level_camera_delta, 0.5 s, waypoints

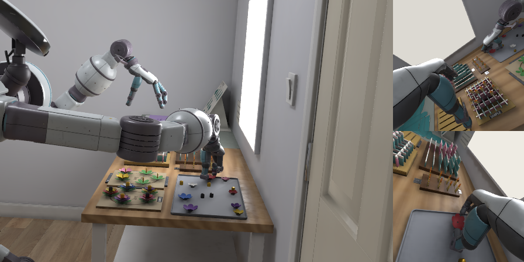R 90 526 1881, 0 100 0, 48 0 88, 29, tips 24 24 133, 24 92 135, 8 54 92. L -199 296 2175, 0 100 0, -100 0 2, 119, tips 21 14 152, 30 -130 154, 6 -130 154. Camera 538, 1 18 98, 100 -7 0

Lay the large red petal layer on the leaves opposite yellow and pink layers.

R500502500500500500492t500505500i501495500m500500500 L500500500
